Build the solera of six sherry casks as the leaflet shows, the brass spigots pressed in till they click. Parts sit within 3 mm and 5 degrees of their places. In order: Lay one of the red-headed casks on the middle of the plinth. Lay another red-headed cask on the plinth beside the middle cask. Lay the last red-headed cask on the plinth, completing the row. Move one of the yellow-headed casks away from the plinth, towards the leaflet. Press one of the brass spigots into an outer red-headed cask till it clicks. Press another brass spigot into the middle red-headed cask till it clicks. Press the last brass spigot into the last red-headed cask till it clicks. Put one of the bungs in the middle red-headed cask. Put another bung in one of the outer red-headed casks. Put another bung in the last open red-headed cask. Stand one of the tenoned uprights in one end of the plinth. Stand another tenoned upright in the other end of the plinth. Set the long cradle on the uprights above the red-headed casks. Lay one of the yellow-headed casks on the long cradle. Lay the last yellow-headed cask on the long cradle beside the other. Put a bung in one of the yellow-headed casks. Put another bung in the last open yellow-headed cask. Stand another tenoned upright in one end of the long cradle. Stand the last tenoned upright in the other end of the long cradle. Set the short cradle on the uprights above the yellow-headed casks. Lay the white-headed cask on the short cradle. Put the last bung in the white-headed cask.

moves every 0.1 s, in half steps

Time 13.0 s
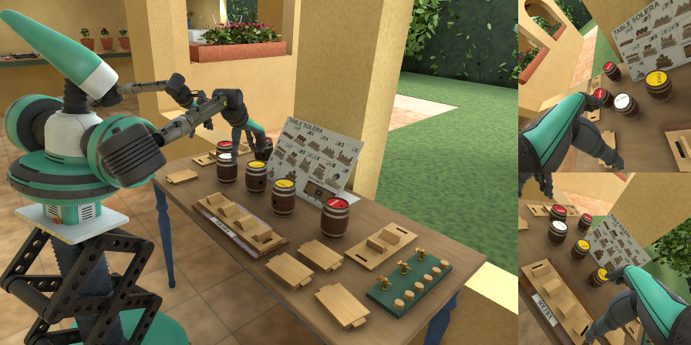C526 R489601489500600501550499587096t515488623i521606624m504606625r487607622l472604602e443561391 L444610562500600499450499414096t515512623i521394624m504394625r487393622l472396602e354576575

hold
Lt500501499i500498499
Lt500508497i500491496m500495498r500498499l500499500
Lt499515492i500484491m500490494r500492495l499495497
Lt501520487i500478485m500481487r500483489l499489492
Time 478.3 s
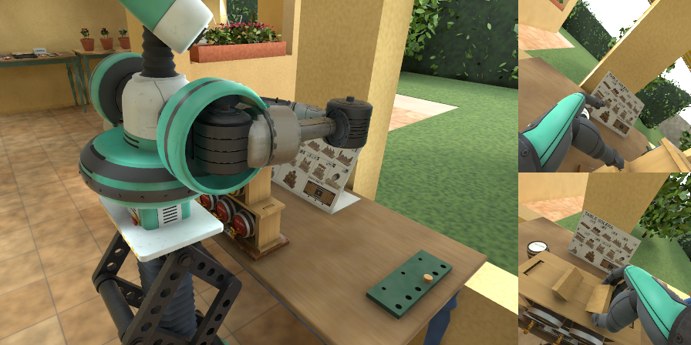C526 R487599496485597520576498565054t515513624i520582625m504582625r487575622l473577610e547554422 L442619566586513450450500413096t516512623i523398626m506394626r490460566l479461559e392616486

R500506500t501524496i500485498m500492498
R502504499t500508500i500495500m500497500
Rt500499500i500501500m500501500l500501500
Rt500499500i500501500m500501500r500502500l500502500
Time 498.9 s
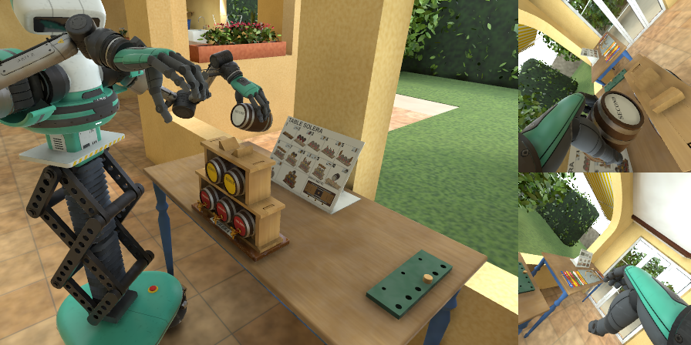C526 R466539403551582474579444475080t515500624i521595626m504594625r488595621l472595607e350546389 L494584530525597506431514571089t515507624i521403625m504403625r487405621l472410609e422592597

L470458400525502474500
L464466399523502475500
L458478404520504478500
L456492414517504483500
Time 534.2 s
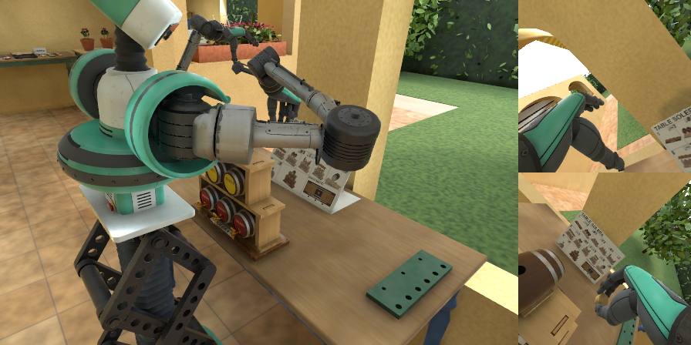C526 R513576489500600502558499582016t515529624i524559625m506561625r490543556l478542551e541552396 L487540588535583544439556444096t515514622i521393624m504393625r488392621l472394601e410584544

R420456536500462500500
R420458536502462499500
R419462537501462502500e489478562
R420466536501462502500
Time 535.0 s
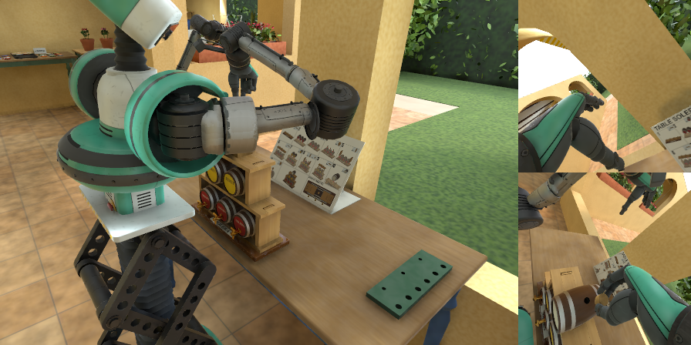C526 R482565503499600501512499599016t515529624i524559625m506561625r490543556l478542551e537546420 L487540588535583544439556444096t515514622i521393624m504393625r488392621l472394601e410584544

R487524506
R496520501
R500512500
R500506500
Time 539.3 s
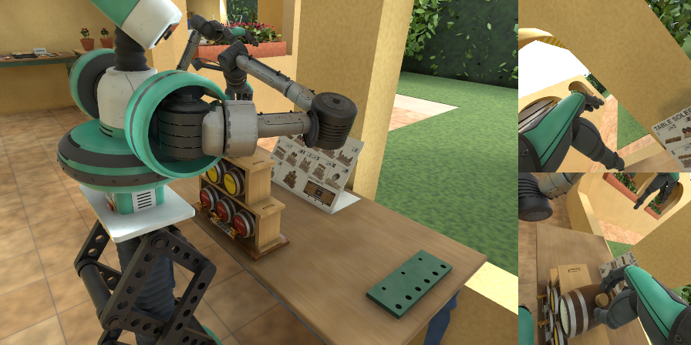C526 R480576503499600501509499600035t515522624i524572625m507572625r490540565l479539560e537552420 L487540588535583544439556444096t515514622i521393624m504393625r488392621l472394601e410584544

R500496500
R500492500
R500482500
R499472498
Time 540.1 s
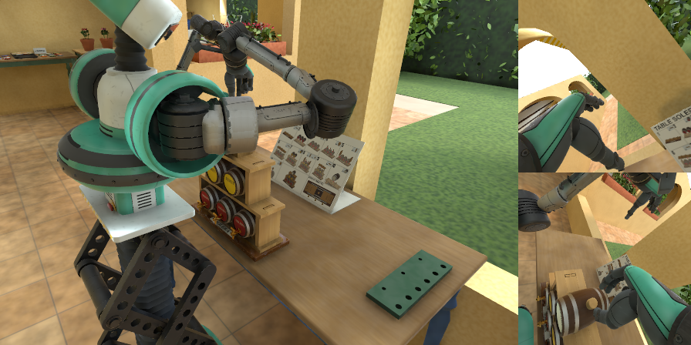C526 R480563503499600501509499600035t515522624i524572625m507572625r490540566l479539560e536546422 L487540588535583544439556444096t515514622i521393624m504393625r488392621l472394601e410584544

R500440500e494462508
R500442497e492468509
R500442497
R500446500
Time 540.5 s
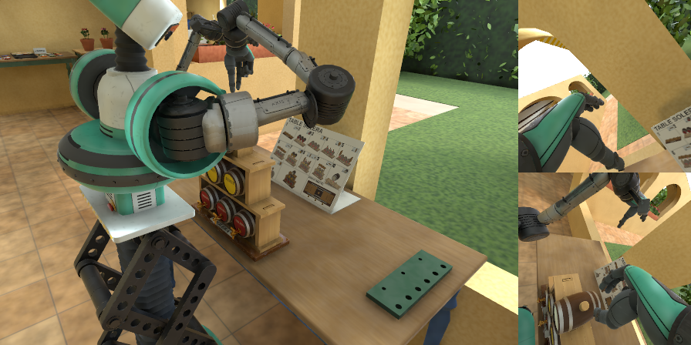C526 R480551503499600501509499600035t515522624i524572625m507572625r490540566l479539560e535539423 L487540588535583544439556444096t515514622i521393624m504393625r488392621l472394601e410584544

R500460500
R500472500
R500484500
hold
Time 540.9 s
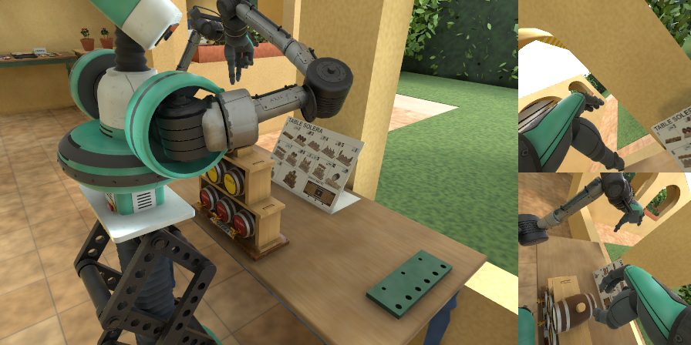C526 R480546503499600501509499600035t515522624i524572625m507572625r490540566l479539560e534536425 L487540588535583544439556444096t515514622i521393624m504393625r488392621l472394601e410585544

hold
hold
hold
hold
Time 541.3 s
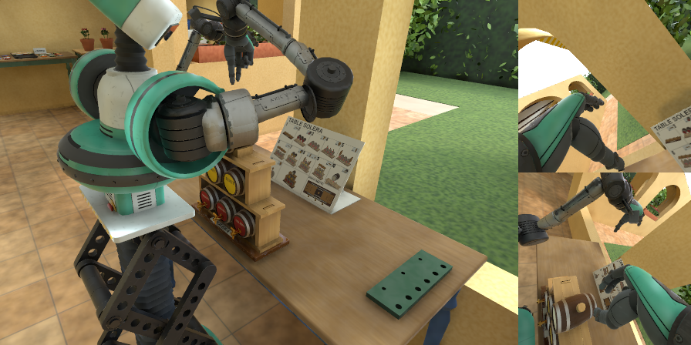C526 R480546503499600501509499600035t515522624i524572625m507572625r490540566l479539560e534536425 L487540588535583544439556444096t515514622i521393624m504393625r488392621l472394601e410585544

hold
hold
hold
hold
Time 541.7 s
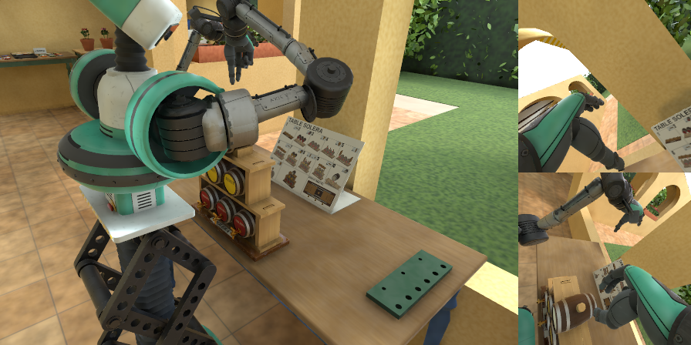C526 R480546503499600501509499600035t515522624i524572625m507572625r490540566l479539560e534536425 L487540588535583544439556444096t515514622i521393624m504393625r488392621l472394601e410585544

done
